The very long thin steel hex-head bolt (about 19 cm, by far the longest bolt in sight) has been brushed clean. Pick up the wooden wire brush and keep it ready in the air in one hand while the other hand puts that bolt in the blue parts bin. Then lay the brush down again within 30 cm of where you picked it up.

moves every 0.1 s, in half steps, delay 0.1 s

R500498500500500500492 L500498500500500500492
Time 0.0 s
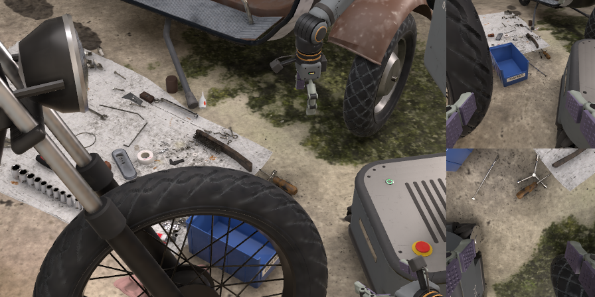C541 R551813647500600500483500598106e608722693 L578812495454537581587500550106e667740457

R496502506501504502500 L499492503498504501500
R485510513502508506485 L494482506494510500485
R472522524502516512500 L488466515487518500500
R459532535504522518492 L484452522481526500488
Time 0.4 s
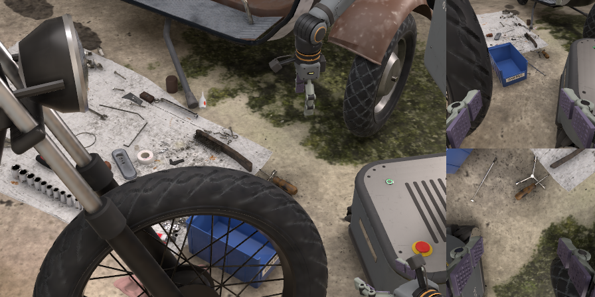C541 R549814649498600501486499599091e610725692 L577810496457539582589501546091e665738455

R447540545505528522500 L480436528475534500500
R437548552506534525489 L477426533471538501489
R432552556507538527500 L474416536469542502500
R429556559507540527489 L471408539470542504489
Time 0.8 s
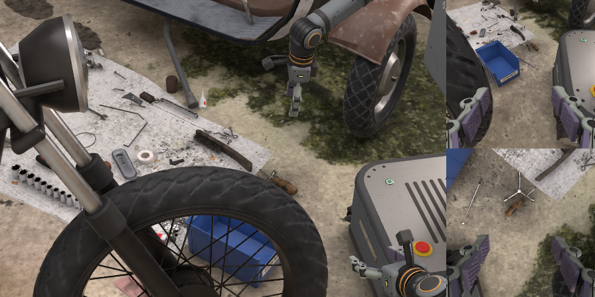C541 R540822656487599504503496600075e616737687 L573799501473551582596507528075e656726446

R427558560507540527500 L468396538468542506500
R426560562507542527490 L466384537468540511490
R423560561506542525500 L465374535469538514500e436408477
R423560561506544525490 L467364534470536518490e461442490
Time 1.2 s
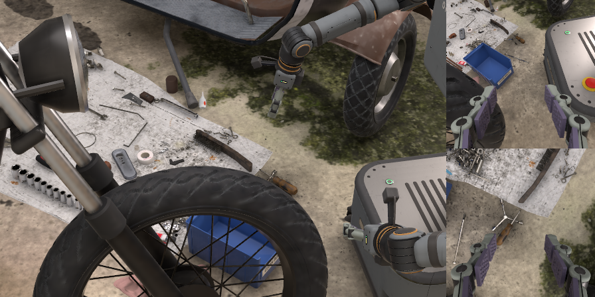C541 R528831666476596512526495597060e617751678 L568783507488564576599514504060e643710440

R423560559508542523500 L470358531473532521500e484464495
R422562557508544523490 L475352527475530525490e489454499
R423560555507542521500 L482350523478528528500e493464498
R426556552506542519500 L489350523483526531500
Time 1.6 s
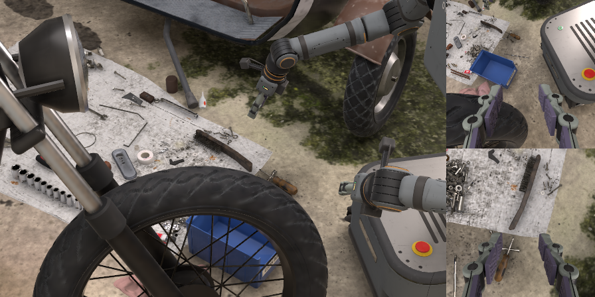C541 R518840674470593520545496589045e613760669 L564763511492573568596523487045e641704440

R433550547506538517500 L494350521485524532500e498546501
R440542543506534517500e432520447 L497354518490522533500e488582502
R451536535505528515500 L501364516492520532500e470604506
R459526530504524511500 L504378511495518529500e456586508
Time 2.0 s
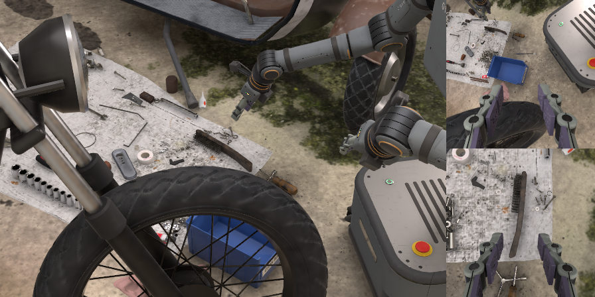C541 R508848682467590529562498578045e603766659 L562740513487577562589537472045e641705440

R471518520503516509500 L506396511495516525500e452570507
R483510512 L507414508498514520500e454556507
L506438506499510515500e460538507
L506462504e474524504
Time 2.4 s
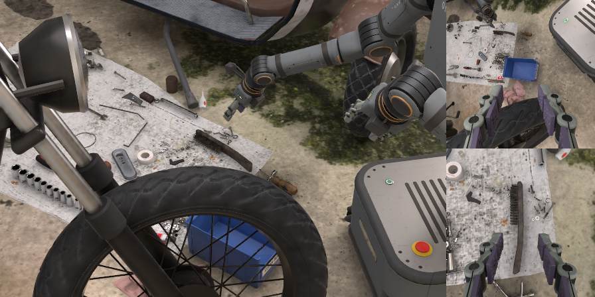C541 R503851685466588533569500572045e595766654 L563723515481577560580548463045e633717441

Le486514502
hold
hold
hold
